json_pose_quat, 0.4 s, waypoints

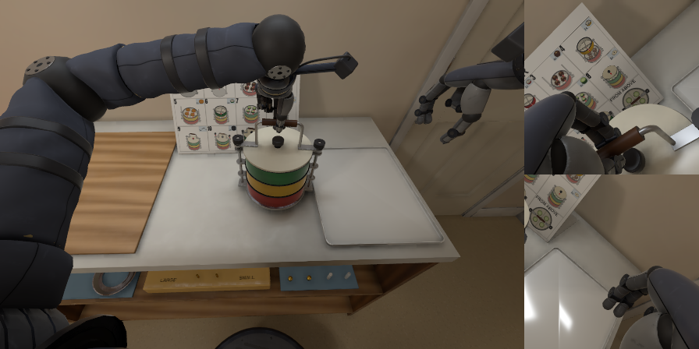R 528 -230 1142, -1 0 -100, 94 35 -1, 44, tips 15 17 124, 24 77 125, 6 77 125, -10 40 66, -21 39 60. L 549 65 1085, -1 1 -100, -99 -15 1, 0, tips 15 -40 122, 23 -54 125, 7 -51 124, -10 -43 56, -22 -42 51. Base. Head 12 48. Camera 132 17 1383, 65 14 -74, 21 -98 0
{"right": {"position": [0.528, -0.230, 1.142], "rotation": [0.004, -0.572, -0.820, 0.002], "gripper": 0.044, "thumb": [0.015, 0.017, 0.124], "index": [0.024, 0.077, 0.125], "middle": [0.006, 0.077, 0.125], "ring": [-0.010, 0.040, 0.066], "little": [-0.021, 0.039, 0.060]}, "left": {"position": [0.549, 0.065, 1.085], "rotation": [0.001, 0.759, -0.651, -0.006], "gripper": 0.000, "thumb": [0.015, -0.040, 0.122], "index": [0.023, -0.054, 0.125], "middle": [0.007, -0.051, 0.124], "ring": [-0.010, -0.043, 0.056], "little": [-0.022, -0.042, 0.051]}, "base": [0.000, 0.000, 0.000], "head": [0.210, 0.836]}

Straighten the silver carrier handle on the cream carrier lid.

{"right": {"position": [0.525, -0.230, 1.143], "rotation": [0.003, -0.577, -0.816, 0.002], "index": [0.023, 0.077, 0.125]}, "left": {"position": [0.548, 0.065, 1.098], "rotation": [0.000, 0.756, -0.655, -0.002], "thumb": [0.021, -0.075, 0.102], "index": [0.018, -0.032, 0.114], "middle": [0.004, -0.034, 0.113], "little": [-0.021, -0.040, 0.052]}, "base": [0.000, 0.000, -0.001]}
